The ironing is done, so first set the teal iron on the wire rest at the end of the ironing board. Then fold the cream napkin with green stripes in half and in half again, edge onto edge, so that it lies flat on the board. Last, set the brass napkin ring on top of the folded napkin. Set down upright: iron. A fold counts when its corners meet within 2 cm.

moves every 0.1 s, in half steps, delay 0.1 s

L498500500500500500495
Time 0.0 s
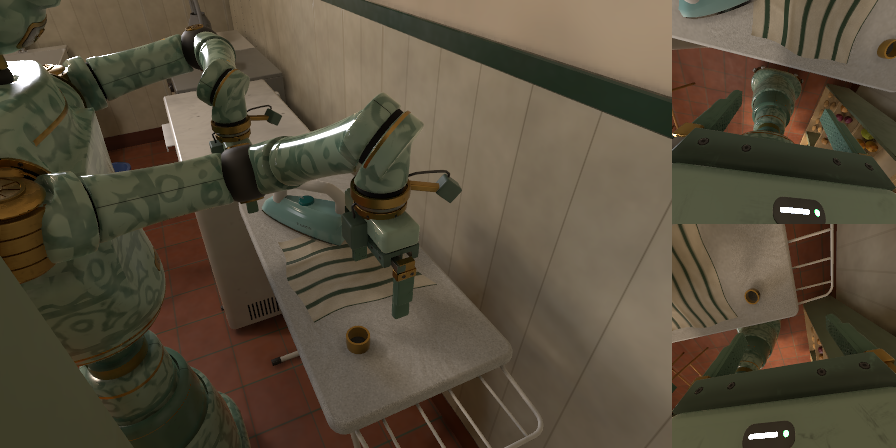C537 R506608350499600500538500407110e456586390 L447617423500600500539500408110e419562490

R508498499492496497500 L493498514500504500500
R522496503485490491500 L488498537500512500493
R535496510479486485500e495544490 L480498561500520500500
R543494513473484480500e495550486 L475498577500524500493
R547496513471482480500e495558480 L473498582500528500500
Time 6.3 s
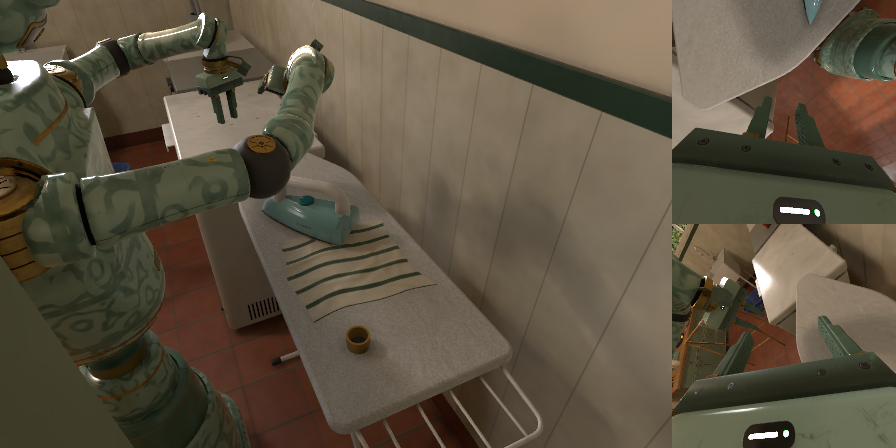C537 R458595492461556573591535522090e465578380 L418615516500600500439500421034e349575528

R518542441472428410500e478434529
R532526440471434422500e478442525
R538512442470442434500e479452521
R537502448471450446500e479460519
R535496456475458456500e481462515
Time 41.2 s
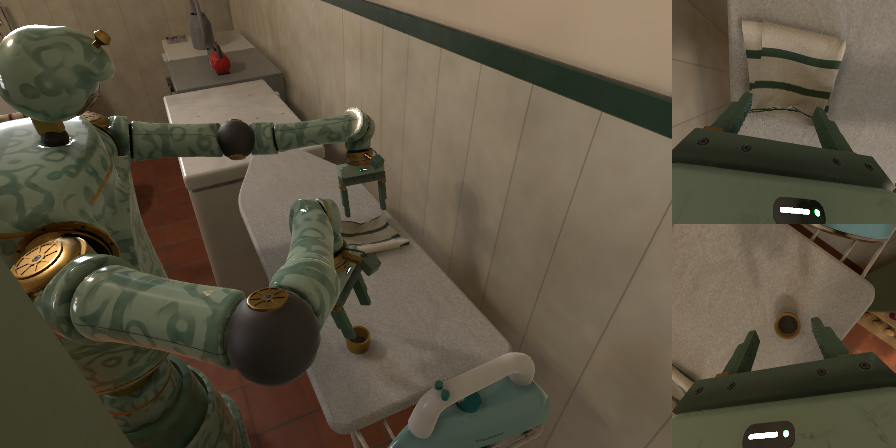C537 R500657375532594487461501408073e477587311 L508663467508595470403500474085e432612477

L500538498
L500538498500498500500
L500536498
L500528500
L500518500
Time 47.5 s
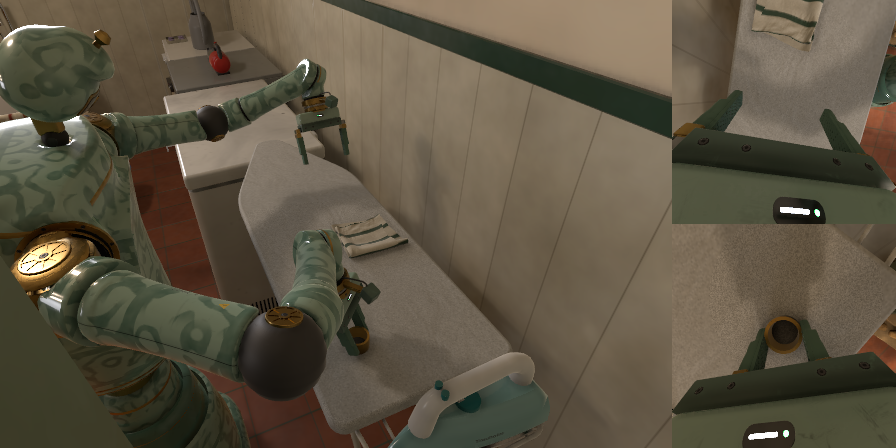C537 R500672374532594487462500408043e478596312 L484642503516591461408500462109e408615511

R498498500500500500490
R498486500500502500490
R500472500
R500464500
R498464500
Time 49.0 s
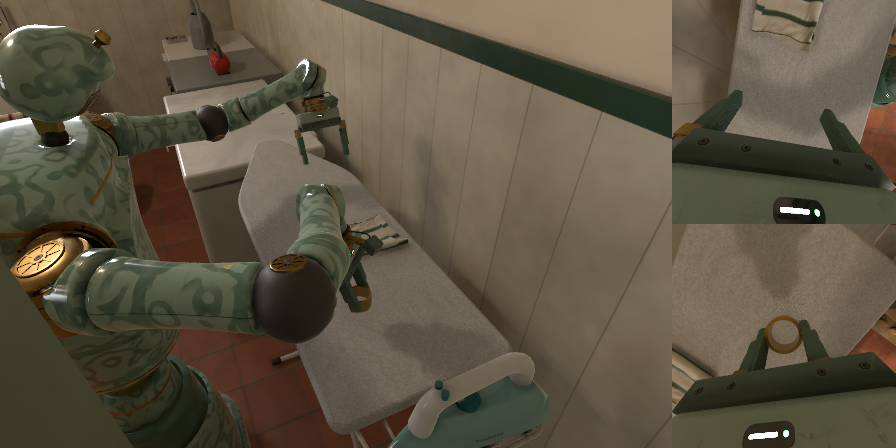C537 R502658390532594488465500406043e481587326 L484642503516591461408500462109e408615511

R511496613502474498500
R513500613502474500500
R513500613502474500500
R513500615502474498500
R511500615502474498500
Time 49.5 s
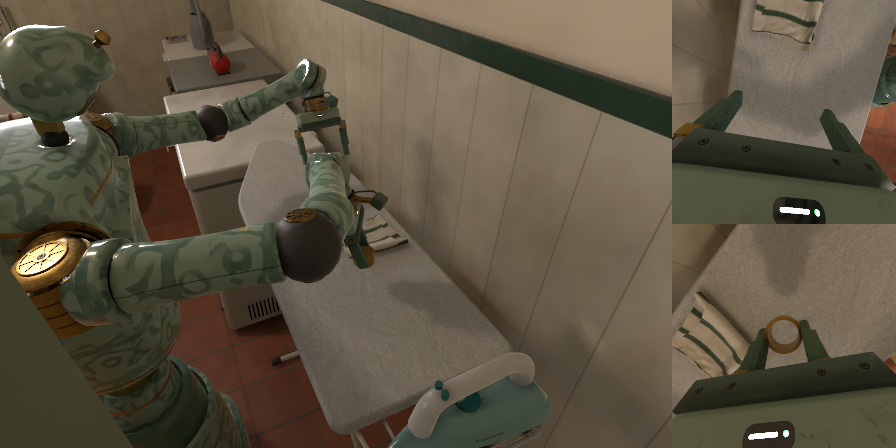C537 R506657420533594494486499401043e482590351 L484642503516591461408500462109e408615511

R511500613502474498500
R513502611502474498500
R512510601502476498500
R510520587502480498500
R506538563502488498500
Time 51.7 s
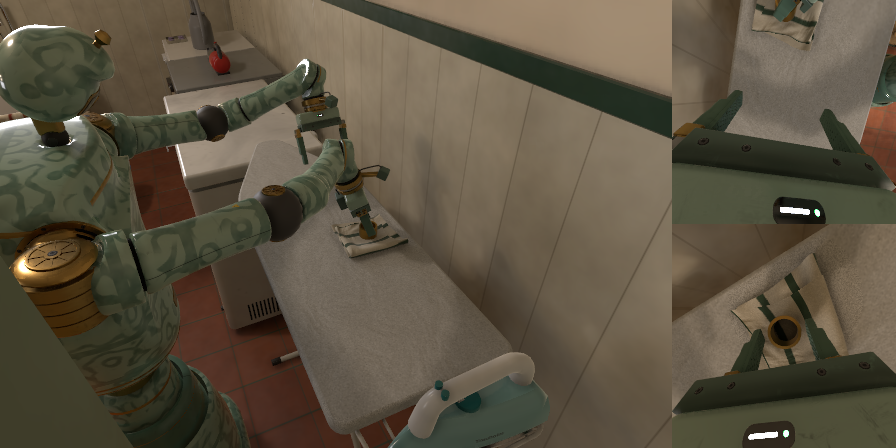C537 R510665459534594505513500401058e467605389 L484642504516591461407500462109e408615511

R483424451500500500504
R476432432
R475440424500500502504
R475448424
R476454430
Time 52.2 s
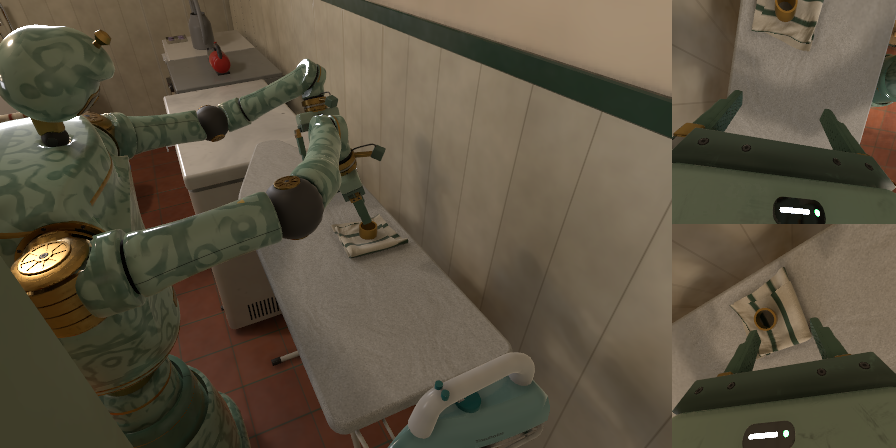C537 R506647447534594505514501401070e477591371 L484642504516591461407500462109e408615511

R482464445498500500500
R486476461
R491488481
R496496494498500502503
hold
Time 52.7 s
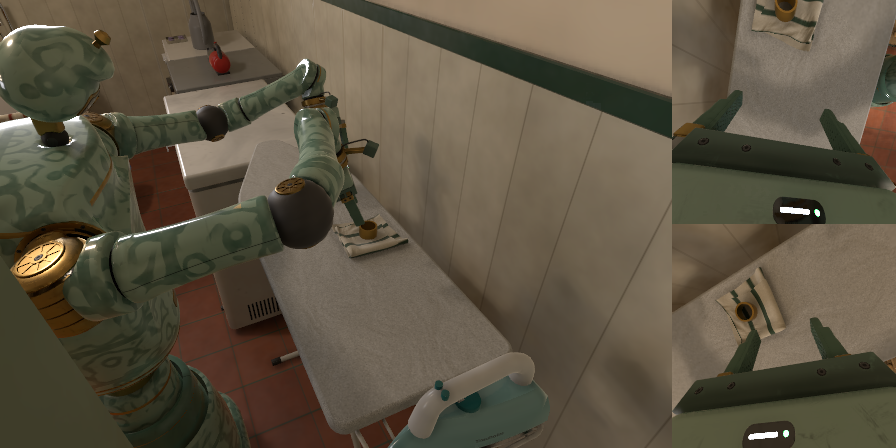C537 R502639434534594505514501401070e480584358 L484642503516591461407500462109e408615511

hold
hold
hold
hold
hold
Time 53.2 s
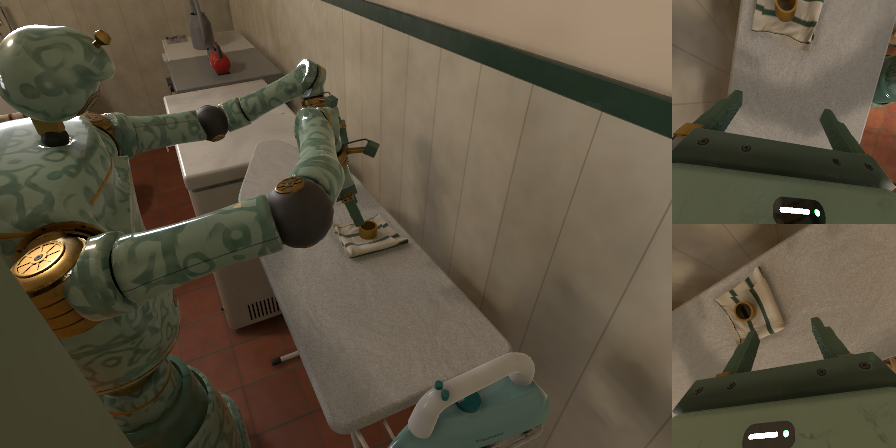C537 R502639434534594504514500401073e480584359 L484642504516591461407500462109e408615511

hold
hold
hold
hold
hold
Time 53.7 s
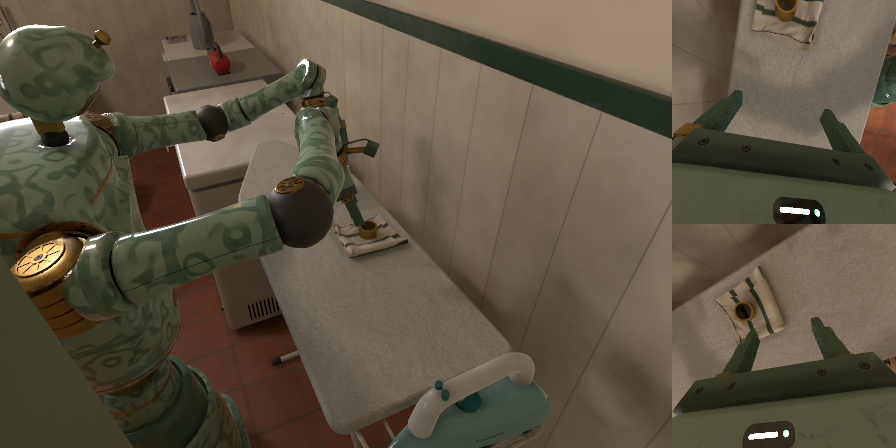C537 R502639434534594504514500401073e480584359 L484642504516591461407500462109e408615511

done
